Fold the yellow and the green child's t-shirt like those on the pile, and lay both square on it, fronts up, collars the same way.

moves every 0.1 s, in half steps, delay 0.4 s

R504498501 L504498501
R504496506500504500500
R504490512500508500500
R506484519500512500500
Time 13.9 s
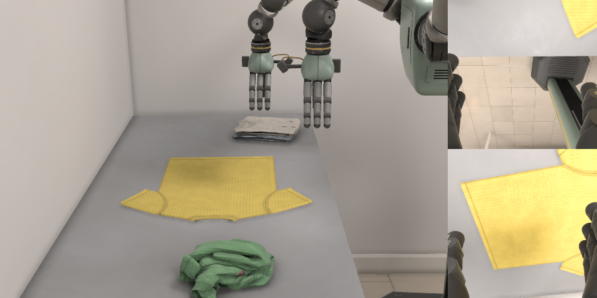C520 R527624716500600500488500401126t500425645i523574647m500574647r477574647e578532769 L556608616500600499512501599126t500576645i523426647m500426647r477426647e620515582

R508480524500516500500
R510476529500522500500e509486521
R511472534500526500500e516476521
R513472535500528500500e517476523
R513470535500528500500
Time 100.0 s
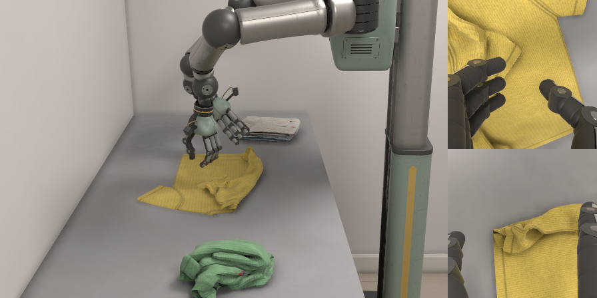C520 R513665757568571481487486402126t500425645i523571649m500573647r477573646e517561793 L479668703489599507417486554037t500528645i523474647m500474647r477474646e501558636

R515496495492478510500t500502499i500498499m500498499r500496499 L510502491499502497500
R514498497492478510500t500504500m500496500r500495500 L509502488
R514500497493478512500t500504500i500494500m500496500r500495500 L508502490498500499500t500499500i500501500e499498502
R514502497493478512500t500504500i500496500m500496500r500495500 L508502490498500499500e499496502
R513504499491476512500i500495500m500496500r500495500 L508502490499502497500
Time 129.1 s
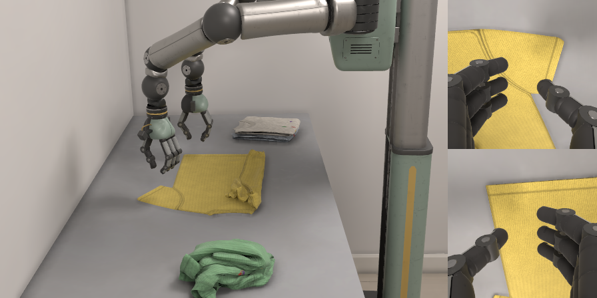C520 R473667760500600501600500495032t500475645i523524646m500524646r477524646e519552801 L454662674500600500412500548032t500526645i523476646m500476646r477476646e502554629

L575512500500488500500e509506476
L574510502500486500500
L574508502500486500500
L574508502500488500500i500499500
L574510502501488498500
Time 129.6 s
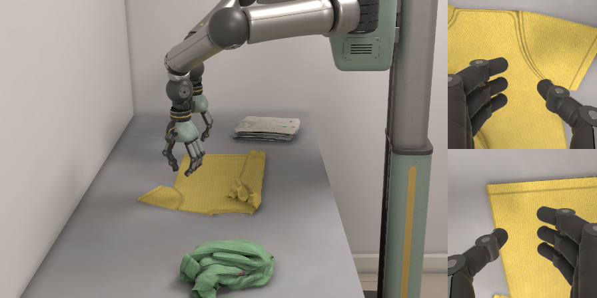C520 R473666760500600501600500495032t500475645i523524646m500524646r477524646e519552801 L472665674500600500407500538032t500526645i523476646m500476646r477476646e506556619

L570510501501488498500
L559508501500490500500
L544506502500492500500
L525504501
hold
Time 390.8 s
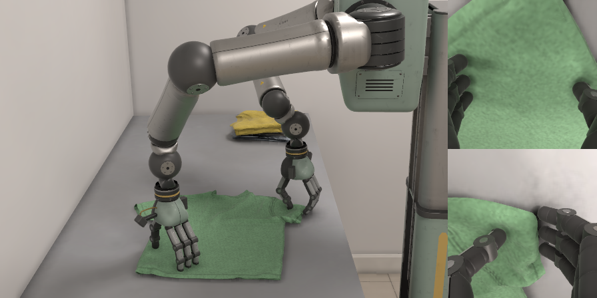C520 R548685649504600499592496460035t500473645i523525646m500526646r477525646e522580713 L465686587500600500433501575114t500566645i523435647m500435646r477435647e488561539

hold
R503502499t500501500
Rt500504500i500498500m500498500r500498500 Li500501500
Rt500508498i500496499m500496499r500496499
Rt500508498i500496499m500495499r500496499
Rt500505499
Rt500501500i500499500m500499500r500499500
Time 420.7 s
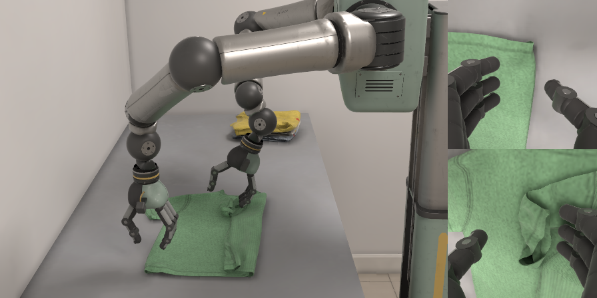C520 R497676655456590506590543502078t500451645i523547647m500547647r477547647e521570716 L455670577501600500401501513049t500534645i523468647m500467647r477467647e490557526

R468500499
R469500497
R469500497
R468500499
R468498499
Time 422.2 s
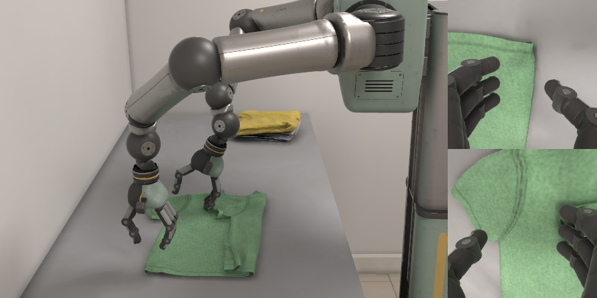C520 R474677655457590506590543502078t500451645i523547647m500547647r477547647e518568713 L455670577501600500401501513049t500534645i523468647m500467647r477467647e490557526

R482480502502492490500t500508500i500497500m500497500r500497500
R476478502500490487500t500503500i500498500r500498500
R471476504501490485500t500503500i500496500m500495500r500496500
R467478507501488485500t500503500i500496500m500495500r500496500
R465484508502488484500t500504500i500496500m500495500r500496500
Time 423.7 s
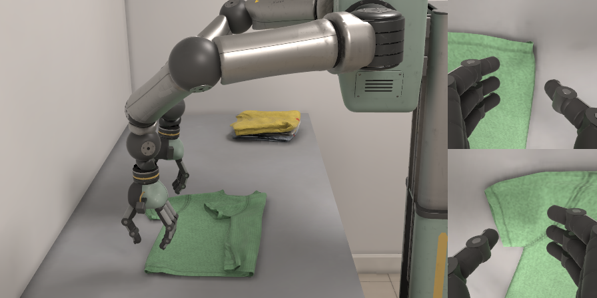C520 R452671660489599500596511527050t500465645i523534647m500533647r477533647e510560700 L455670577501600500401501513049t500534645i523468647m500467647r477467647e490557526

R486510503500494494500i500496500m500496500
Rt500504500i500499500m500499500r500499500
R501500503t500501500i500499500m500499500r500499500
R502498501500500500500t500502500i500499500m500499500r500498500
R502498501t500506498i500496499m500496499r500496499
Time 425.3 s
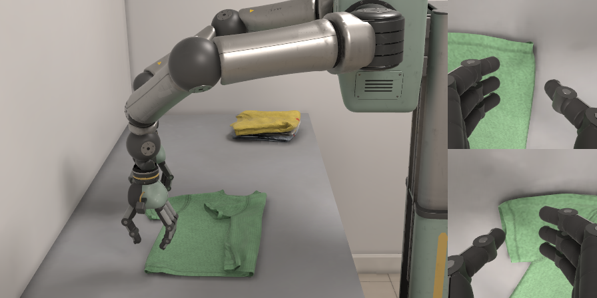C520 R445675662501600500594499535037t500472645i523527646m500526646r477527646e505564685 L455670577501600500401501513049t500534645i523468647m500467647r477467647e490557526

R504508500 L508512496
R503510499 L508516496500498500500t500498500i500502500m500502500r500502500
R503510499500498500500 L508520496t500497500m500501500r500501500
R504512500t500501500i500499500r500499500 L506520496500498500500t500493498i500503499m500503499r500503499
R504512501 L505518498500498500500t500497500i500503500m500503500r500503500
R504510501 L505518498500496500500t500496500i500503500
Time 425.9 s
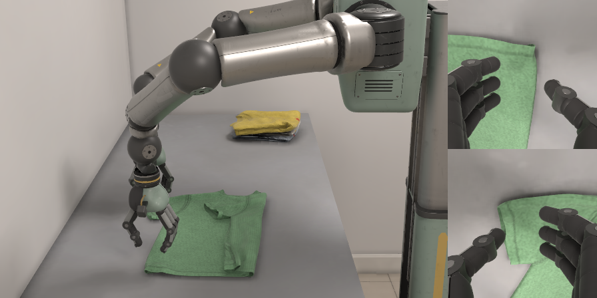C520 R445677662501600500594499535037t500472645i523527646m500526646r477527646e505566684 L456673576501600500401501512048t500533645i523468647m500468647r477468647e490558526

R504510500 L505518498t500500501i500501500m500501500r500501500
R504510500m500499500 L504518500500498500500t500499500i500503500m500503500r500503500
R504510500501498498500 L504520500t500496499m500502500r500502500
R504510500 L504520500500498500500t500498500i500501500m500501500r500501500
R504508500 L503514499500498500500t500499500
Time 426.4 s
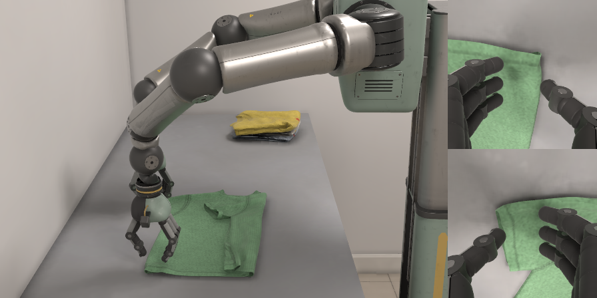C520 R445681662501600500593499536036t500472645i523526646m500526646r477526646e505569683 L457679575501600500400501510040t500528645i523472647m500471647r477471647e490562526

R504506500 L503510499t500496499i500503499m500503499r500503499
Lt500500501i500501500m500501500r500501500
Lt500498500i500501500
Lt500495499i500502500m500502500r500502500
L502498501t500493498i500503499m500503499r500503499
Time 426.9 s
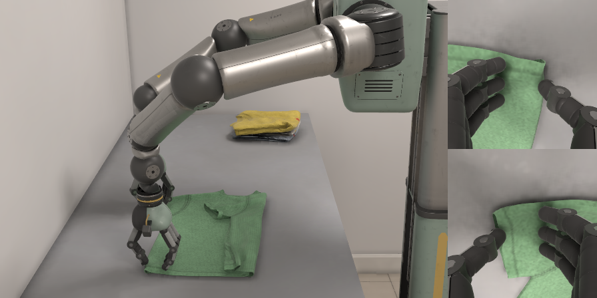C520 R445684662502600500593498537035t500472645i523526646m500525646r477526646e505571680 L457684575501600500400501509035t500526645i523474646m500473646r477473646e490565527

Lt500496499i500503500m500503500r500503500
Lt500499500
R502500501 L502500501
R502502501 L502502501
R504502501 L502504501t500501501
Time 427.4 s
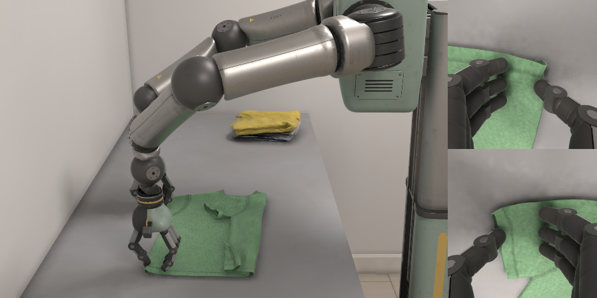C520 R445684661502600500593498537035t500472645i523526646m500525646r477526646e505571680 L457684575501600500400501509027t500521644i523477646m500476646r477476646e490566527

R506502502 L502504501
R506504502 L502502501
R504504500 L502502501
L502504501
L502504501
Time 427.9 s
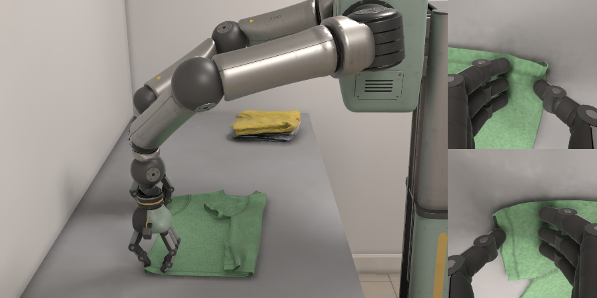C520 R445685662502600500593498537035t500472645i523526646m500525646r477526646e505572679 L457685575501600500400501509027t500522644i523478646m500477646r477477646e490566528

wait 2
R506504502
hold
Ri500499500
Rr500499500
Ri500499501
Rm500500501
hold
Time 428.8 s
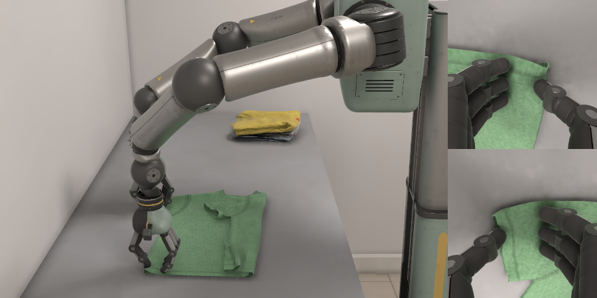C520 R445685662501600500593499537035t500473645i523525647m500525646r477525646e506572679 L457686575501600500400501509027t500522645i523478646m500477646r477477646e490567528

hold
Rt500502500i500498500m500498500r500498500 Lt500501500
Rt500504499i500497499m500498499 L504502500
R507504503t500509498i500495499m500495499r500496500 Lm500501500r500501500
R510502502t500513496i500493498m500493498r500494498 L504502500
R509502503t500512497i500493499r500494499 L506502500t500499501i500501501
R507502503t500509498i500494499m500494499r500494499 L506502500t500500501i500499500m500499500r500499500
Rt500506499i500495500m500495500 L507504498t500495499i500502500m500502500r500502500
R506502500t500505499i500495500m500495500r500496500 L507504498t500490496i500505499m500505499r500505499
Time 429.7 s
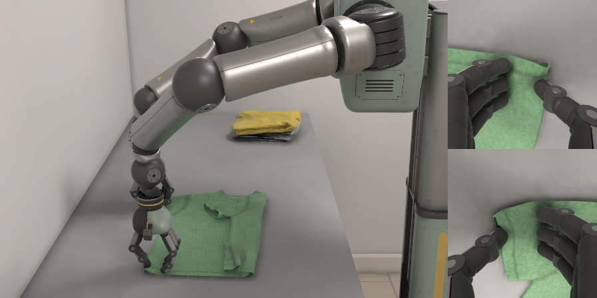C520 R446685662502600501593498537026t500478644i523522646m500522646r477522646e506572680 L457686575501600500400501509027t500522644i523478646m500478646r477478646e490567528

R508502501t500504499r500496499 L509502499t500487496i500506499m500506499r500507499
Rt500504499i500496499m500496499r500496499 L506502500i500505499m500505499
R506502502i500497500m500496500r500496500 L504502500t500493498i500504499m500505499r500505499
R507502503t500503500i500497500 L504502500t500495498i500504499m500504499r500504499
Rt500503500m500497500 L504502500t500496499i500504500m500504500r500504500
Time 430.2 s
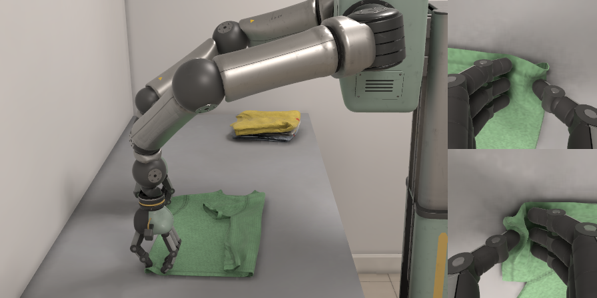C520 R447685662502600501593498537007t500489641i523513645m500514645r477515645e506572681 L458686575501600500400501509018t500516643i523482646m500481645r477481646e491567527

R507502503t500504499i500498500m500497499r500498500 L504502500r500503500
Rt500505499i500498500m500496500r500497500 L506502500t500497500i500502500m500503500
R507502503i500498500 Lt500497500i500502500m500503500r500502500
R507502503i500498500m500496499 L504502500t500496499i500502500m500503500r500502500
R507504503t500506498i500498500m500495499r500498500 L507504498i500502500m500504500r500502500
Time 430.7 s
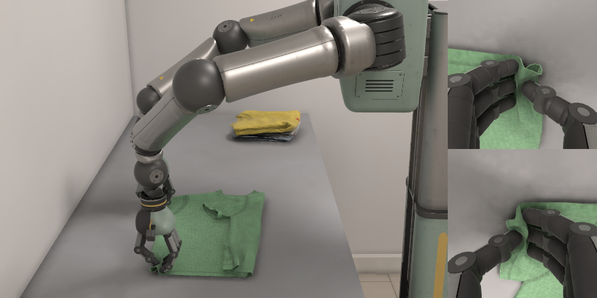C520 R447685662502600501593498537002t500491641i523509644m500511645r477511645e506571682 L459686575501600500400501509003t500508641i523488644m500487645r477488645e491567527

R508504501i500498500 Lt500495499i500502500r500502500
Rr500498500 L504502500i500502500r500502500
R506502502t500507498i500498500m500494499 Li500502500m500504499r500502500
Lt500494498i500502500m500505499r500502500
R506504502t500507497r500498499 Li500502500r500502500
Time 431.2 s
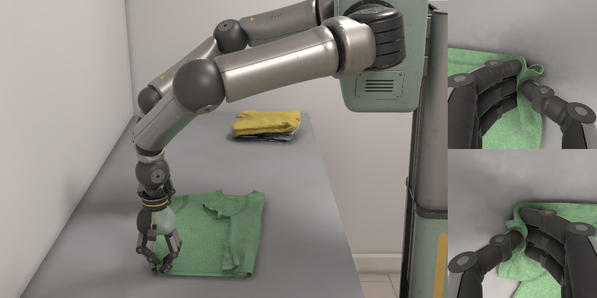C520 R448685663502600501593498537001t500492642i523507644m500510645r477508645e506571684 L460686575501600500400501509001t500507641i523491644m500489645r477490645e491567527

Rt500508497i500498499m500493498 Li500502500m500506499
Lt500494497r500503499
Lt500493497i500502499
Ri500499500
Rr500498500
Li500501500
Ri500499500m500492498
Lm500507498
R506502502
R506498502499502502500 L504502500i500501500
R506492500499506504500t500509496 L504498500501500503500
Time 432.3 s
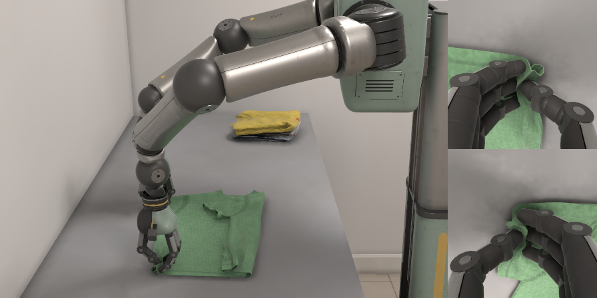C520 R448685663502600500593498537000t500492643i523504644m500510646r477505645e506571684 L460686575501600500400501509000t500506642i523494644m500488646r477493645e491567527

R506486500498508506500i500498499 L504494500500500504500
R508480501498510506500m500491497 L505490498500500506500
R513474500497512507500r500498500 L507484498501500509500
R517470500497512507500i500499500 L509482499501500509500t500493497
R520468499497514509500 L509482499501500509500
R524468498497514509500m500490496r500499499 L508482501501502509500i500501500
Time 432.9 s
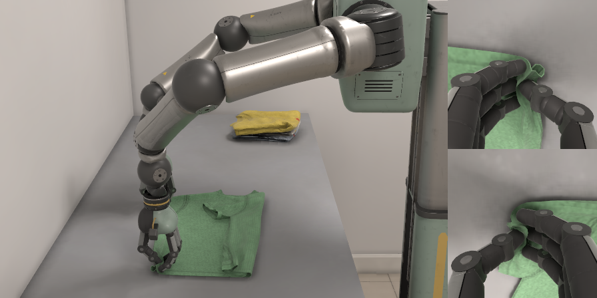C520 R449683663498600499595502532000t500494643i523503644m500511647r477505645e507568690 L460685575498600500400498509000t500506642i523495644m500488646r477493645e491566525

R527470495497514507500i500499500r500499499 L509482499501502509500r500502500
R529470496497514507500 L511484498501500509500
R534472495497514509500 L513486499501500509500t500493497
R537476497497514509500 L513486499501502509500r500503499
R540478496497516509500 L513486499500502511500m500509498
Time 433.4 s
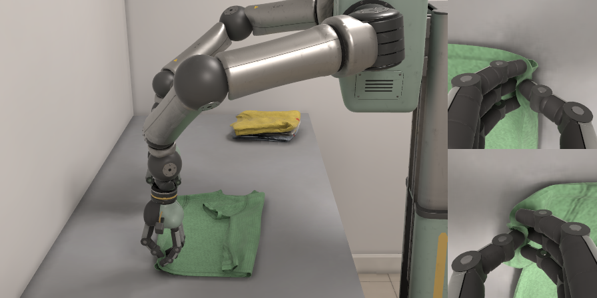C520 R454675662490599498598510519000t500494643i523502644m500511647r477503644e512563703 L462680575490599501401490510000t500506642i523495644m500488647r477493645e492563519

R543478495497516509500 L516486497500500511500i500501500
R545480493497514507500 L517488496501500509500t500492497m500509497
R547482494495514507500 L516490497501502509500
R547486494497514509500 L516492497499502508500t500492496i500501499r500503499
R547490494497514509500 L516492497501500509500t500492496i500502499m500510496
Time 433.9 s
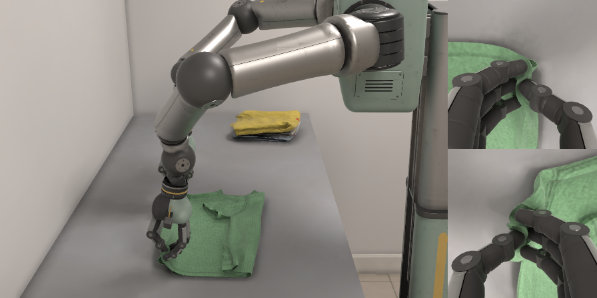C520 R464668661480598497598520504000t500494643i523502644m500511647r477503644e518561715 L465677574481598502402481510000t500506643i523496644m500488647r477494645e494561515

R547492494497514507500 L518494498501500509500
R550494493497514507500e512504513 L518496498501502509500i500501500
R550496493497514507500e510504512 L516498497501502509500
R549500495497514509500e512508513 L516498497501500509500
R547504494497514509500 L518500498501500509500
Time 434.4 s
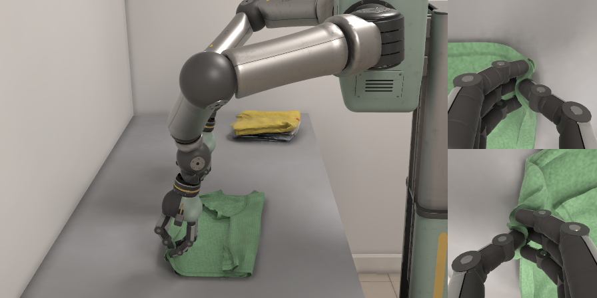C520 R476665659472596497596528490000t500494643i523502644m500511647r477503644e524561722 L469675574473596503404473511000t500505643i523497644m500487647r477495645e496561511

R545506493497514507500 L518502498500502511500
R543508495497514507500 L516504497500502511500
R541510494497514509500 L514506497501500509500
R538512495497516509500 L514508497501500509500
R538516495497516509500 L513508499501502509500
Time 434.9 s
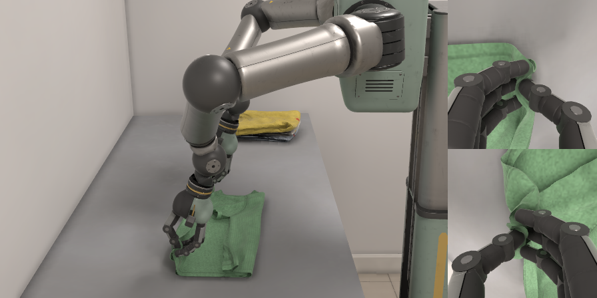C520 R488665657464593498591535477000t500494643i523502644m500511647r477503644e527564725 L473675573465593504407464512000t500505643i523498644m500487647r477495645e497562508

R534518494497514509500 L513508499501502509500
R529520496497514509500 L511510500501500509500
R525522496497514507500 L509512499500500511500e511526489
R523524496497514507500 L509512499500502511500e516530485
R518524496497514509500e500524489 L507512498501502509500e516522487
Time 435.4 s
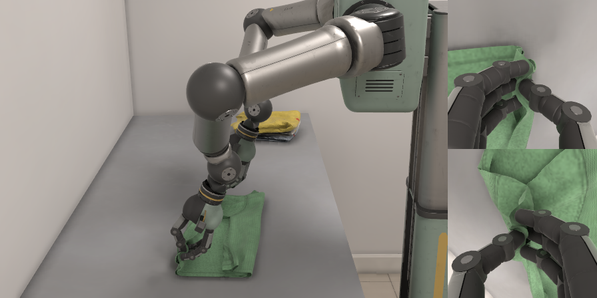C520 R498669656456590501583542463000t500494643i523502644m500511647r477503644e529571725 L476677573457590506411457512000t500505643i523498644m500488647r477495645e499566507

R514522497497514509500 L504512500501500509500e513524488
R510520497497510507500 L504512500502500507500e512520490
R506518500498508506500 L504508500502500507500e509514493
R504514501499508504500 L503506499e506510496
R504508500499506504500 L502504501500502504500e502504501
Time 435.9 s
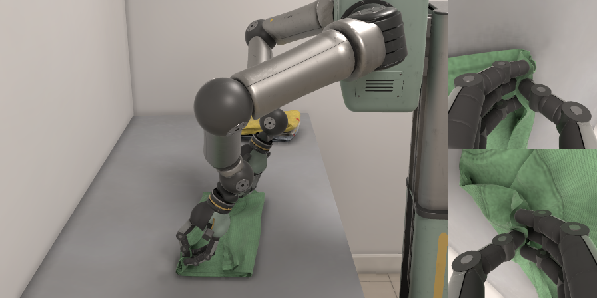C520 R503676655449586505574547451000t500494643i523502644m500511647r477503644e529579722 L478681573450586506415449513000t500505643i523498644m500488647r477495645e502572503

R503504499
hold
hold
hold
hold
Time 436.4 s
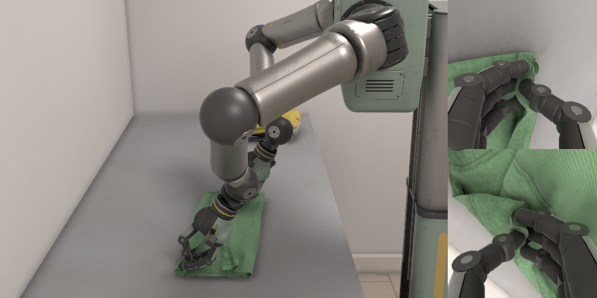C520 R504679655446584507569549447000t500494643i523502644m500511647r477503644e529581721 L478682573446584507417446513000t500505643i523498644m500488647r477495645e503574502

hold
R501498498
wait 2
R503498499501500498500 L503498499499500497500
R503496499500500496500t500506498i500501500m500491497r500501501 L503496499498500495500t500494497i500499501m500509497r500501500
R502496501498500493500t500499500i500506501m500496498r500505501 L503496499498500493500t500501500i500494502m500504499r500497501
R504496501499500491500t500495502i500508502m500498499r500507502 L502494501499500491500t500505501i500493502m500503499r500496501
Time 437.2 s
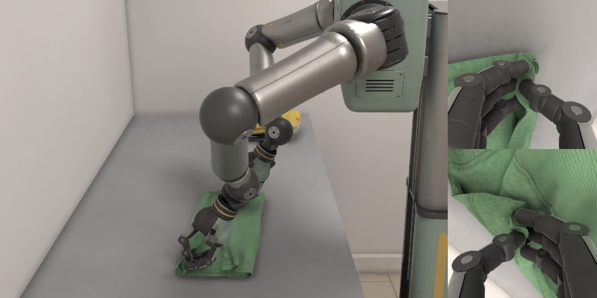C520 R504679655446584507569549447000t500494643i523502644m500511647r477503644e529581721 L478682573446584507417446513000t500505643i523498644m500488647r477495645e503574502

R504494500499500491500t500490502i500511502m500502499r500510502 L502494501500500489500t500510502i500490502m500499499r500492501
R503492499499500491500t500493502i500505501m500500499r500504501e504506501 L502494501500498489500t500507502i500496501m500501499r500496501
R502494501500500489500t500493501i500505501m500504500r500505501 L504494500497500490500t500507501i500495501m500497500r500495501
R504494501500500489500t500497500i500502500m500502500r500502500 L504492501497500490500t500503500i500498500m500499500r500498500
R503494499499500491500t500495500i500505500m500505500r500505500 L502494501499500491500t500505500i500495500m500495500r500495500
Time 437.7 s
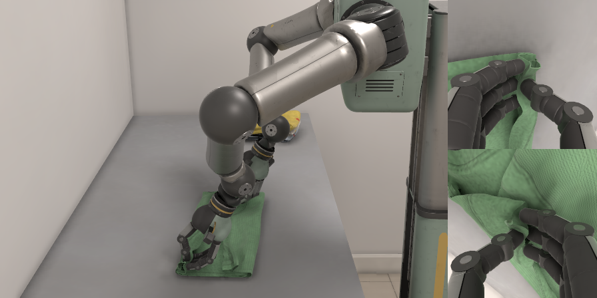C520 R504679655452587506572543446003t500490644i523509646m500511647r477510646e530582722 L478681573452588507413452514003t500510644i523491646m500489647r477491646e503574502

R503494499499500491500t500498500i500502500m500502500r500502500 L503494499499500491500t500501500i500499500m500499500r500499500
R502494501498500493500t500496500i500505500m500504500r500504500 L503494499499500491500t500504500i500496500m500496500r500496500
R502494501500500494500t500498500i500502500m500502500r500502500 L502494501498500493500t500502500i500498500m500498500r500498500
R502494501501500492500t500495500i500505500m500505500r500505500 L502494501498500493500t500505500i500495500m500495500r500495500
R498494499500500489500t500498500i500502500m500502500r500502500 L500494500498500489500t500501500i500499500m500499500r500499500
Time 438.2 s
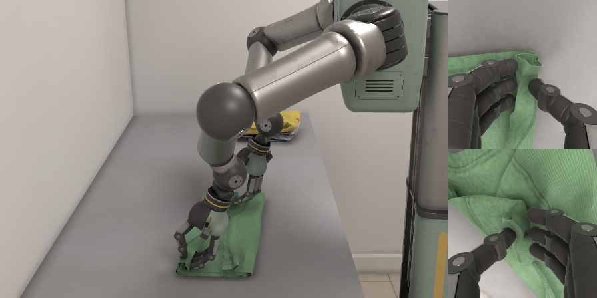C520 R505677654460592505576536446015t500483645i523515646m500515646r477515646e530582721 L479680572460592505409460514014t500517645i523485647m500485646r477485646e502572503

R496492499497498484500t500495500i500504500m500504500r500505500 L498492499497500484500t500504500i500496500m500496500r500496500
R496488499497496480500t500498500i500502500m500502500r500502500 L497488501499500480500t500502500i500499500m500499500r500498500
R494486500498496478500t500495500i500505500m500505500r500505500 L497486503498500478500t500505500i500495500m500495500r500495500
R494488500498498476500t500498500i500502500m500502500r500502500 L497486501496500477500t500501500i500499500m500499500r500499500
R494488498498498478500t500495500i500504500m500504500r500504500 L496486500498500478500t500504500i500496500m500496500r500496500
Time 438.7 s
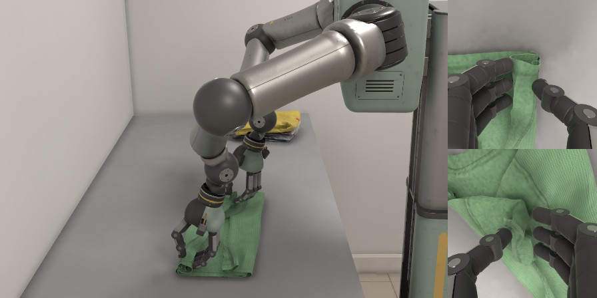C520 R504676654470595504580528446023t500479645i523520646m500520646r477520646e529580721 L479679572470595503406470515021t500520645i523481647m500482647r477482646e500570505

R494486498498496478500t500498500i500502500m500502500r500501500 L497488501498500478500t500501500i500499500m500499500r500499500
R496488499498496478500t500495500i500505500m500505500r500504500e480476484 L500488500498500478500t500505500i500495500m500495500r500496500
R494488500498498478500t500498500i500502500m500502500r500502500e475466482 L497486501498500478500t500501500i500499500m500499500r500499500
R494488500498498478500t500496500i500504500m500504500r500505500e477472481 L496488500498500478500t500504500i500496500m500496500r500496500
R496490499499496478500t500499500i500501500m500501500r500502500e478478479 L498490499498500478500t500501500i500499500m500499500r500499500
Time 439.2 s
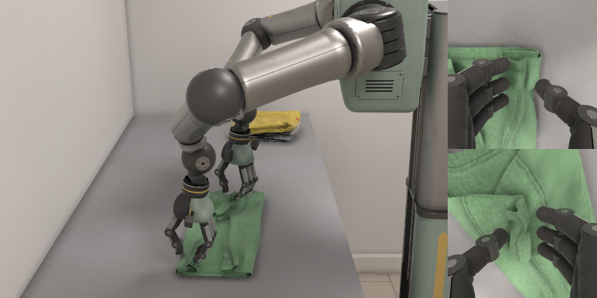C520 R503673654491600501585508448033t500474645i523525646m500525647r477524646e526575720 L478676573491600501402491515029t500524645i523477647m500477647r477477647e497567509

R497492501499496480500t500496500i500504500m500504500r500504500e482484480 L497490501496500482500t500504500i500496500m500496500r500496500
R496492499499498487500t500493500i500507500m500507500r500507500 L499492502499500487500t500507500i500493500m500493500r500493500
Rt500490500i500509500m500509500r500509500 Lt500510500i500490500m500490500r500490500
L503498499499500497500t500510500i500491500m500491500r500491500
R504498501500500500500t500495500
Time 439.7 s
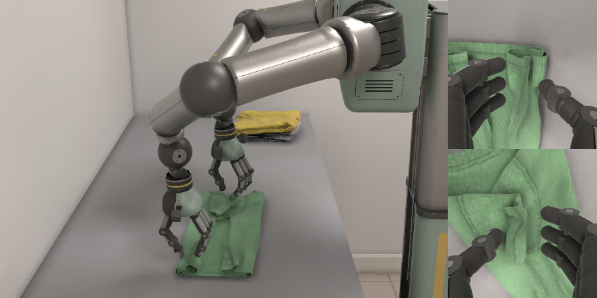C520 R501670654511599499586490451041t500470645i523529647m500529647r477529647e520568716 L477673572511599498402511515036t500528645i523474647m500474647r477474647e494565515

hold
hold
R502504501500500496500 L502502501500500496500
R502508501500498489500e487496482 L502506501499500491500
R502512501499498487500e484492479 L502510501498500489500
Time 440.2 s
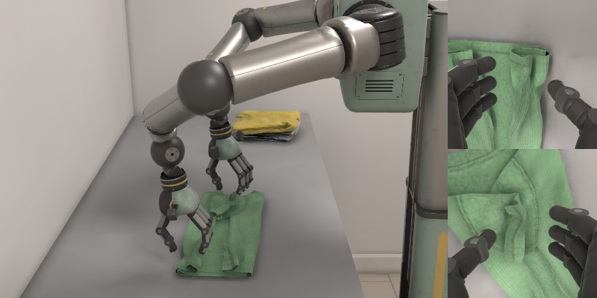C520 R501670654514599498586487451058t500461645i523537646m500537647r477537646e520568715 L477673573515599498402515515058t500538645i523463647m500463647r477463647e494565517

R502512501497498486500e486496480 L502512501499500487500
R504512501497498484500e489504479 L504512501499500485500e490504533
R504512501497498484500e488508476 L504510501499502485500e488500538
R503512503497498486500e487504478 L502510501499502487500e490500539
R502508501498498489500e489500479 L502508501497500490500e492502533
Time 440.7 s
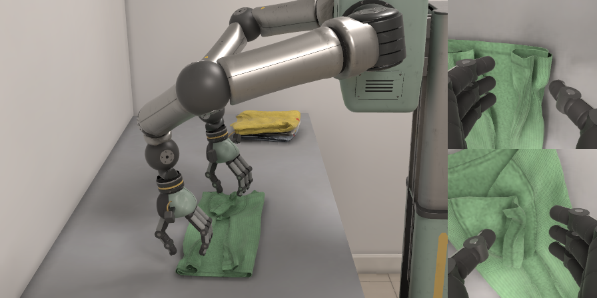C520 R501672654523597497585478452059t500461645i523537646m500537647r477537646e517567712 L477675573523597497404523515059t500539645i523463647m500463647r477463647e492567521

R505504498e491496484 L506502500500500496500e494502517
R512502496e493490491 L513500499
R520500492e497496497 L518500496
R522498491 L522500498
R526500488 L526500499
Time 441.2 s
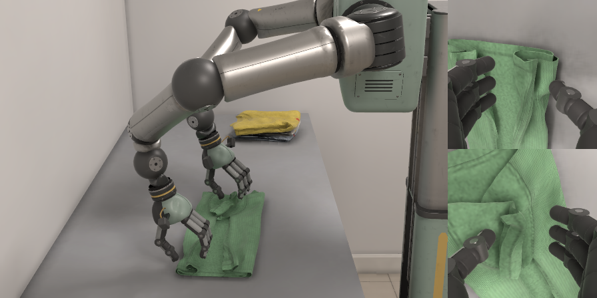C520 R502675654534594496583468454059t500461645i523537646m500537647r477537646e514567707 L478678573533594495407534515059t500539645i523463647m500463647r477463647e490567528

R528500487 L529500498
R528500487 L529500496
R528500487 L529500496
R531500486 L531500497
R531500486 L531500497
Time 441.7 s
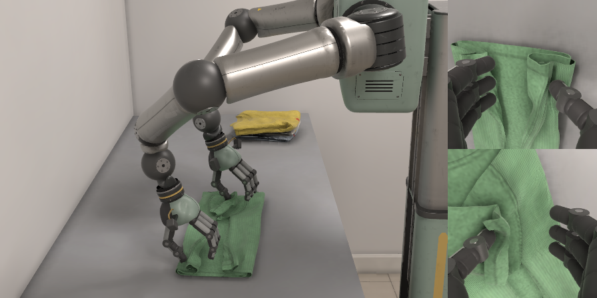C520 R508676651534594496583468454059t500461645i523537646m500537647r477537646e515567708 L484678572533594496407533515059t500539645i523463647m500463647r477463647e491567524

R528500487 L529500496
R528500487 L529498496
R529498485 L529496496
R528496487 L529494496
R530492488 L527492495
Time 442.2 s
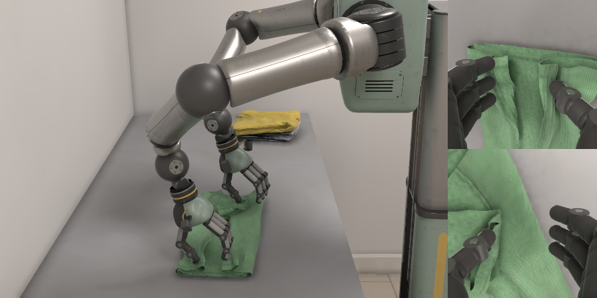C520 R515676648534594496583468454059t500461645i523537646m500537647r477537646e515569708 L491678571533594496407533515059t500539645i523463647m500463647r477463647e493568520

R528488489 L527486497
R523484489 L522480498
R520478492 L518476498
R515474495 L513474500
R511472498 L511474500
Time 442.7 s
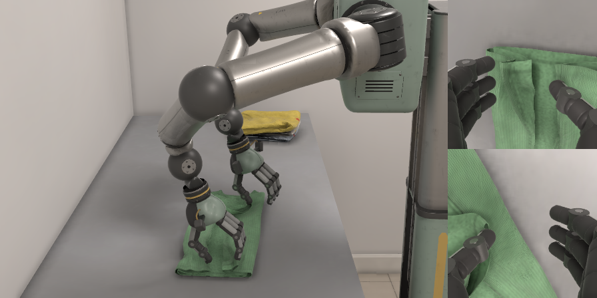C520 R523675644534594496583468454059t500461645i523537646m500537647r477537646e516570708 L499677570533594496407533515059t500539645i523463647m500463647r477463647e495568516

R507472498 L509474499
R505476498 L506476500
R503480499 L504482500
R502486501 L504488500
R502492501 L502492501
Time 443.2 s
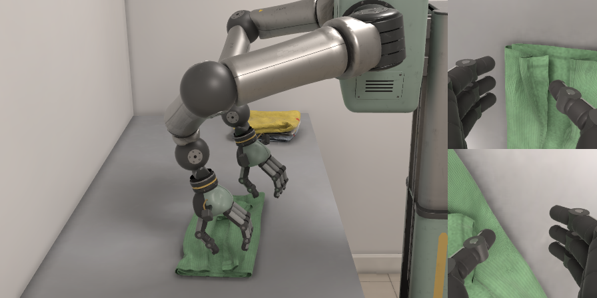C520 R526668642534594496583468454059t500461645i523537646m500537647r477537646e516568709 L502670570533594496407533515059t500539645i523463647m500463647r477463647e495565513

L502496501
hold
hold
R497498503499498502500t500498500i500502500m500502500r500502500 L500498504499500502500t500502500i500498500m500498500r500498500
R492498505500496504500 L498498510
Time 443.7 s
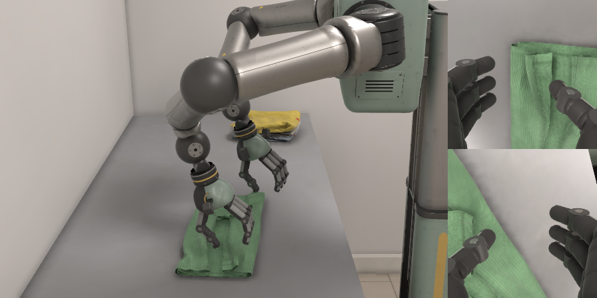C520 R526665642534594495583468454059t500461645i523537646m500537647r477537646e516566710 L502667570533594496407533515059t500539645i523463647m500463647r477463647e495563512

R484498509500494506500t500496500i500504500m500504500r500504500 L494498515500500504500t500504500i500496500m500496500r500496500
R479498511500492506500t500499500i500502500m500502500r500501500e496482499 L493500519501498509500t500501500i500499500m500498500r500498500
R475498514499492508500t500496500i500504500m500504500r500504500e497480501 L492500522501498509500t500504500i500496500m500496500r500496500
R475498514498490510500t500498500i500501500m500502500r500501500e500488504 L492502522501500509500t500502500i500498500m500499500r500498500e490494522
R473500516498490510500t500495500i500504500m500504500r500505500 L492504522501500509500t500505500i500495500m500496500r500496500e490494522
R473502516500490511500t500498500i500501500m500501500r500501500 L491504524500498511500t500502500i500499500m500498500r500499500e494502517
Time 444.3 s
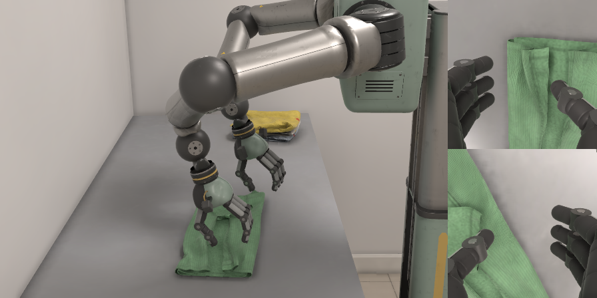C520 R522665644530595497586471458064t500458645i523540646m500540647r477540646e516564710 L500667573530595496406530515064t500542645i523460647m500460647r477460647e495563514

R473506516500490511500t500496500i500505500m500504500r500504500 L491506524500498511500t500504500i500496500m500495500r500496500
R474508514498490510500t500498500i500502500m500502500r500501500 L492508522501500509500t500502500i500498500m500498500r500498500
R474510514498492510500t500495500i500505500m500505500r500505500 L492512521503500510500t500505500i500495500m500495500r500495500
R475512514501492509500t500498500i500501500m500501500r500502500 L493514519503498510500t500502500i500498500m500499500r500498500
R478514513500490511500t500496500i500504500m500504500r500505500 L494516517500498511500t500505500i500496500m500496500r500495500
